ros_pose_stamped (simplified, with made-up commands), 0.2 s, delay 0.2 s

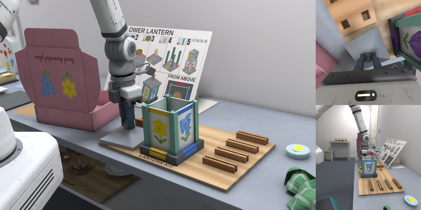R 502 -167 61, 0 0 -100, -72 -69 0, 24. Base. Camera -460 -426 488, 92 16 -35, 15 -99 -6
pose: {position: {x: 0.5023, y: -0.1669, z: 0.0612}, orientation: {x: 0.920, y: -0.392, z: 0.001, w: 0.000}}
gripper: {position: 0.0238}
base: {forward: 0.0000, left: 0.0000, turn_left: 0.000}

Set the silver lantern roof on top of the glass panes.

pose: {position: {x: 0.5025, y: -0.1665, z: 0.0910}, orientation: {x: 0.920, y: -0.392, z: 0.001, w: 0.000}}
gripper: {position: 0.0000}
base: {forward: 0.0001, left: 0.0000, turn_left: 0.000}
